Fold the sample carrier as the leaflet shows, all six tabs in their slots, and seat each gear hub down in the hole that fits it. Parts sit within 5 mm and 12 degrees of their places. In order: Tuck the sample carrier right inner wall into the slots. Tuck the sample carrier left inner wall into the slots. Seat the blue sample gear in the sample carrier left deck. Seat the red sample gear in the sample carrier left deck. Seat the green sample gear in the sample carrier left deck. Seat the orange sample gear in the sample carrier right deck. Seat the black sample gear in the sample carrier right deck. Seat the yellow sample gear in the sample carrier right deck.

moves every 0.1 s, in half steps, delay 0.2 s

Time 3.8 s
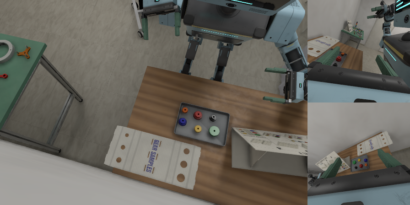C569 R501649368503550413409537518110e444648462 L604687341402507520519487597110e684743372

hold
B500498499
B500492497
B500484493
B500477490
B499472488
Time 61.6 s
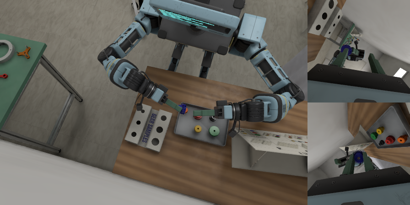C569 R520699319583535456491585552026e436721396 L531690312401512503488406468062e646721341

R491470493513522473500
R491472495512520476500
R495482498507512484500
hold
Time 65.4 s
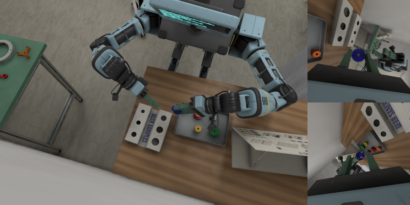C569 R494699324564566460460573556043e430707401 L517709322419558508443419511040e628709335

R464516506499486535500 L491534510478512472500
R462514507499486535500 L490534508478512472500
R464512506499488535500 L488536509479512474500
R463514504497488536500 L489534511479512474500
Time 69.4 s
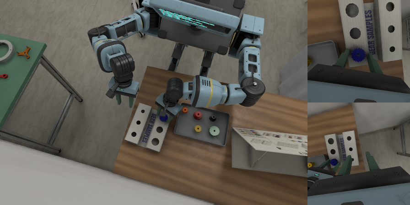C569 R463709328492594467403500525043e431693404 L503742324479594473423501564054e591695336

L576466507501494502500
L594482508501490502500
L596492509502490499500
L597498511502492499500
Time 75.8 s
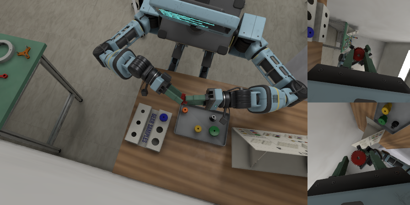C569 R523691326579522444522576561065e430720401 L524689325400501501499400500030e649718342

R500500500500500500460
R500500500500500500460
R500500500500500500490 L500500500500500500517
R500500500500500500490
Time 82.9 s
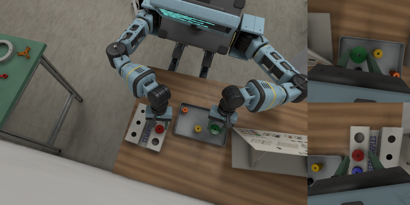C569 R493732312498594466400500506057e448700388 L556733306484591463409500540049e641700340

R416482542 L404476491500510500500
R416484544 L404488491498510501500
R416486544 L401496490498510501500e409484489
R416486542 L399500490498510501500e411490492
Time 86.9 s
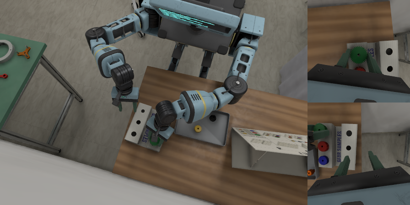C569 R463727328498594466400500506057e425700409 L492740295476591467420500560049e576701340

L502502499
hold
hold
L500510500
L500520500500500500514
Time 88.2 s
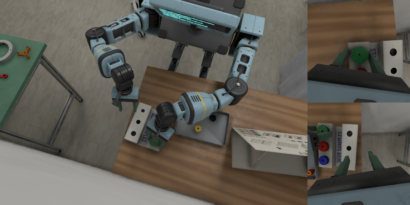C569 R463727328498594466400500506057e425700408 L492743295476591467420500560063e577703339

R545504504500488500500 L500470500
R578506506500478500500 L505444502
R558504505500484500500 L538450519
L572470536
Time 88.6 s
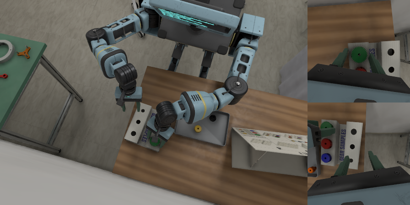C569 R472727328501594466400500497057e427701406 L492737295476591467420500560063e577700340

R502500499 L588482543
R506500500500498500497 L591486546
R540504503500488500500 L591488546
R580508507500478500500 L594490547
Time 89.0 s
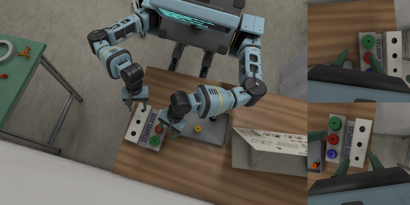C569 R475728329502594466400500494054e428701405 L510732303476591467420501560063e598697335

R600508508500474500500e534494467 L596492546e600494501
R602510509500472500500e540492465 L596494546e597494511
R601510511500470500500 L594494547e595498516
R603510511500470500497 L592494547
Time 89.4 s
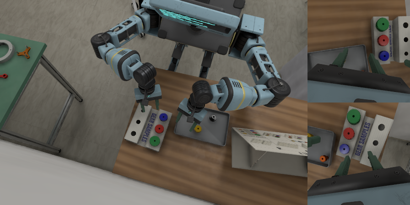C569 R495730330508594467403500476054e435700398 L531730313476591466420501560063e620696335

R602514509500472500500 L594494547
R600518508500472500500 L594494547
R590522510500472500500 L594494547503500501500
R579526510500472500500 L595494549
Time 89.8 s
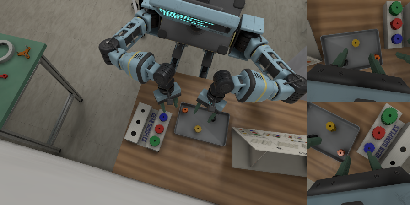C569 R518733332515594470411500455051e446701389 L552728323476591466420501560063e640697340

R561524506500472500500 L595492549
R543520505500472500500 L589492544
R523512504500482500500 L557496529e550504540
L522500511
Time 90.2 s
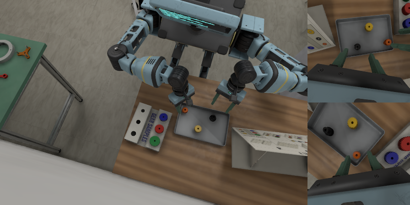C569 R532738333521594474423499436051e454704384 L573726333475591467420500560063e660700351

hold
hold
R500524500500500500490
R498548501
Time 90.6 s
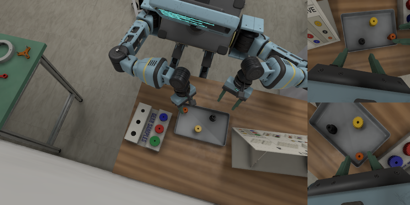C569 R532738334522594474424499434051e455704384 L575726334476591467420500560063e662700353

R496548501
R498530501
R501514502
R500504500
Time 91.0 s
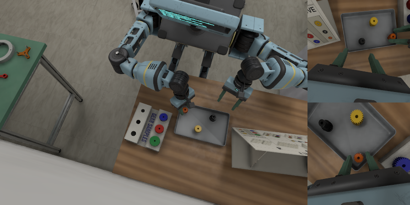C569 R532747334522594474425499434041e453709384 L575726334476591467420500560063e662700353

hold
R500500500500500500460
R500500500
hold
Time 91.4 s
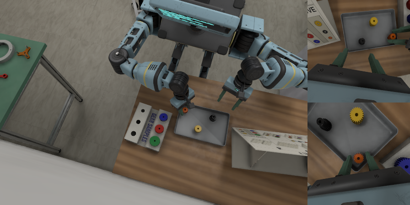C569 R532747334522594474425499434034e453710384 L575726334476591467420500560063e662700353

hold
R500494500 L497502497500500500493
R500470500 L479512480502492499500
R496442500500502500500e501462504 L462526463505484496487
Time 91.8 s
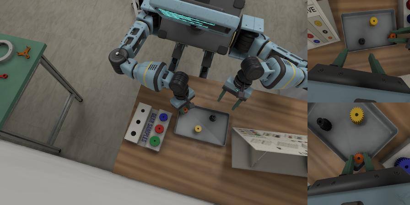C569 R532747334522594474425499434028e453709384 L575727334476591467420500560060e662700353

R475436501502514499500 L458536459505482496500
R449442503501526497500 L461540462506480498493
R435454504499532498500 L474536474506480498500
R427468505500534500500 L487528488503482497500
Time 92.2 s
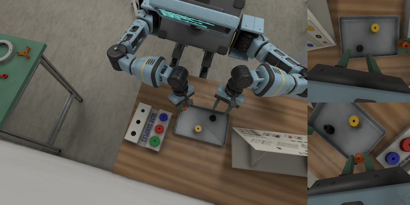C569 R527734334520594472418500443028e450702386 L567734326482593468412500548040e651701345

R425480506501532502500 L496514495
R421488506501532502500
R418496505500532500500 L500500500500500500500
R418500505500532500500
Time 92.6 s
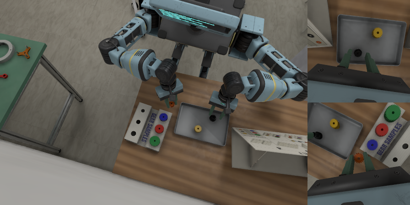C569 R510729336512594468406500465028e441699393 L565737324486594468409500541040e648702343

R419504506500532500500
R421508508501532502500
R427512505501532502500e468500532
R435516504500532500500e471500531
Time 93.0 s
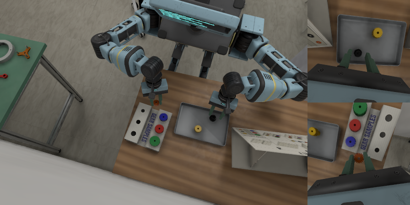C569 R492730337504594466401500489028e431700402 L565737324486594468409500541040e648702343

R450516505500532500500
R465514503500530500500
R483508500500520500500
hold
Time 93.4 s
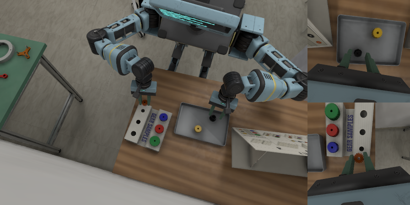C569 R480733338496594466401500513028e427701407 L565737324486594468409500541040e648701343

R500500500
hold
R499502498
R496512480
R495522465
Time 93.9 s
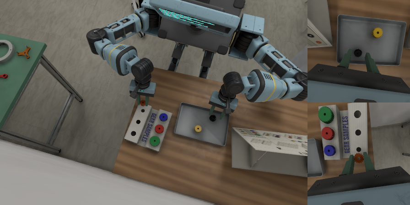C569 R479734338494594466401500517028e427701407 L565737324486594468409500541040e648701343

R495522472 L500502500
R497516488
R499512498
R500510500
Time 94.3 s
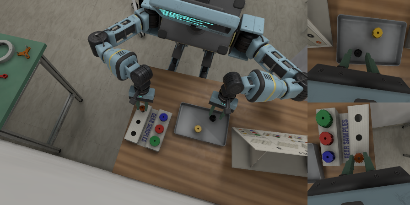C569 R479738333495594467401500517028e428703404 L565738324486594468409500541040e648701343

R500512500
R500512500
R500508500
hold
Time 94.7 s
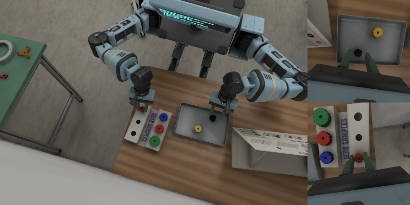C569 R478741333495594466401500517028e428705405 L565738324486594468409500541040e648701343

hold
hold
R500510500 L501526502500500500492
R500520500 L499550503
R500516500 L499546503e504512500
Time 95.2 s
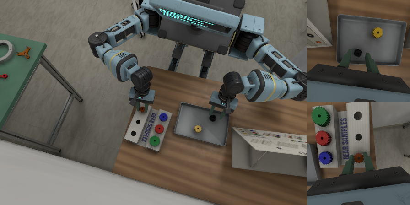C569 R478741333495594466401500517028e428705405 L565738324486594468409500541040e648702343

R500504500 L501528502e505504502
L501512502e504508500
Le497504499
hold
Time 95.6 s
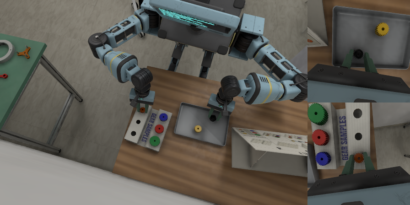C569 R479744333495594466401500517028e427706405 L565747325486594468409500541032e649705343

R500500500500500500514 L499500498500500500468
hold
hold
hold
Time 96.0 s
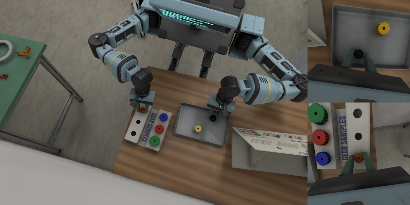C569 R479744333495594466401500517042e427706405 L565747324486594468409500541032e649705343

hold
hold
R500496500 L500494500
R500470500 L500468500
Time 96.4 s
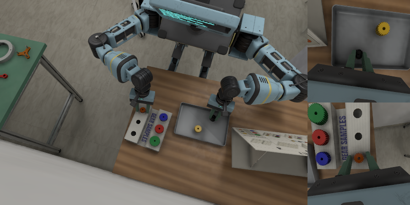C569 R479744333495594466401500517042e427706405 L565747324486594468409500541019e649705343

R502444499501500497500 L502442499501500504500
R507444502501506487500 L508440499506498515500
R512456504502512473503 L513450495511498528500
R515462505504514466500 L510454494513500533500
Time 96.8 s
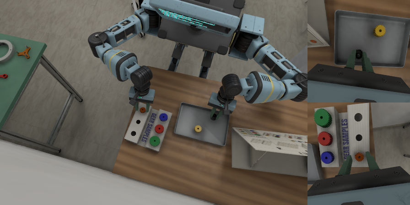C569 R479736333496594467402502517042e428703404 L565739324484594469409498541019e651702345

R517464504503514464500e490496513 L505454496514498535500
R517464504503516464500e490496513 L490452497514498535500
R517462504503516464500e492506507 L478452498511498534500
R516464502506514465500e492510507 L465458499513500533500
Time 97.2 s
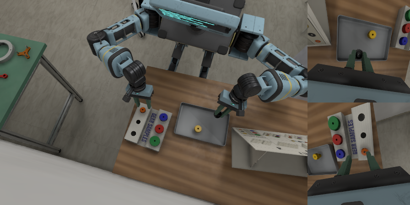C569 R482727334517593468408526528045e426702407 L567728323461590479412471538019e660704350

R516462502504514466503 L459460499514500535500
R518462502504514466500 L455462501512498536500
R520464503503514464500 L454464503511498534500
R522464500503516464500 L452464504513498533500e496508495
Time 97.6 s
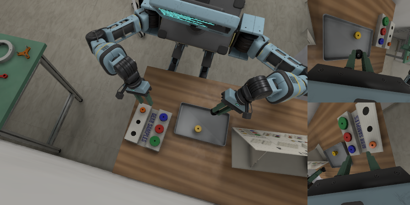C569 R486719334537587467422548539048e424704409 L559718323439578488423445533019e660706350

R523464499504516466500 L451464502514498535500e497504497
R525464499504514466500 L453464501512500536500
R527464498503514464503 L456464502512500536500
R527468498503514464500 L455464501514498535500
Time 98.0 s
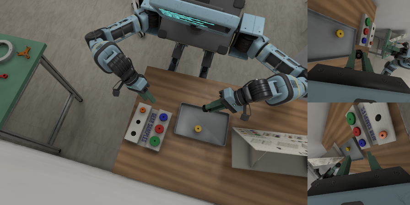C569 R491710334555575464442565549048e423706410 L548710324421561494440424525019e659708349

R529466497503514464500 L455464501513498533500
R531468496504514466500 L456462502511498534500
R533470496504514466500 L456462502512498536500
R532472494503516464500 L455462501512498536500
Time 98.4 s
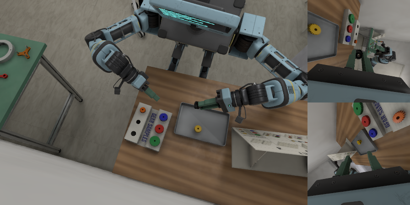C569 R497703333569559458468577556051e422710411 L538702325408538499462409515019e656712347

R532472494503516464503 L457462500512498536500
R532470494504514466500 L458462502514500535500
R531472492504514466500 L462466502513500532500
R529472493501516465500 L478480498506498519500
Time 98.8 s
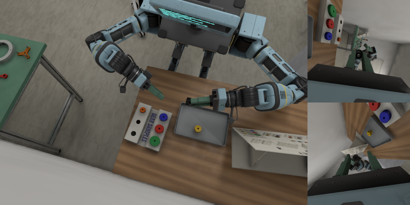C569 R505696332577541451496580560054e422713412 L528693325401512500488401505019e651716344

R528474495502514467500 L493492498
R518484497501508480500 L501500502501500502500
hold
hold
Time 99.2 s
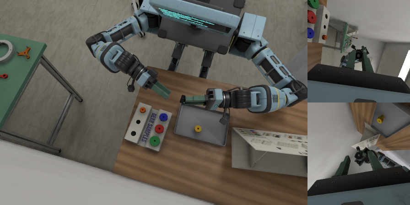C569 R511690331579523444521577561054e422716412 L524689325400500500500400500019e649718343

hold
R534504489
R567506478
R563504479 L501500497
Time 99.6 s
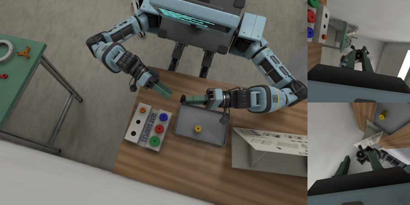C569 R512690330579522443522577560054e423715410 L524690326400500500500400500019e649718343

R538502487
R516500496
R504500499
hold
